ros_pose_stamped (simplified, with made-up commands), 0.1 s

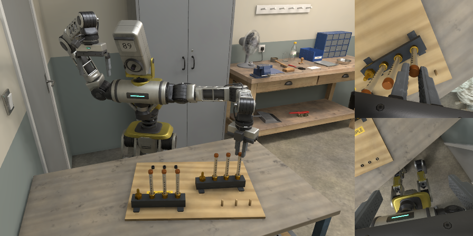R 323 -109 473, 0 0 -100, 0 -100 0, 110. L 403 512 182, 1 0 -100, 50 86 0, 16. Base. Camera 1322 394 770, -89 -14 -43, -15 99 -1
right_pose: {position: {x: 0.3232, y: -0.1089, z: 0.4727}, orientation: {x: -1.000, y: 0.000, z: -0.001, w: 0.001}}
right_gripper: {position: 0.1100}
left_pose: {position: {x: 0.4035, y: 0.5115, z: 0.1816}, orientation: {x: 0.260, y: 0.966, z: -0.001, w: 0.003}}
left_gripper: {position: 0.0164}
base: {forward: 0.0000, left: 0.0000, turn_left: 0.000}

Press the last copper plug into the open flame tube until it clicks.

right_pose: {position: {x: 0.3238, y: -0.1081, z: 0.4730}, orientation: {x: -1.000, y: 0.000, z: 0.000, w: 0.000}}
left_pose: {position: {x: 0.4034, y: 0.5116, z: 0.1846}, orientation: {x: 0.257, y: 0.966, z: -0.002, w: 0.004}}
left_gripper: {position: 0.0000}
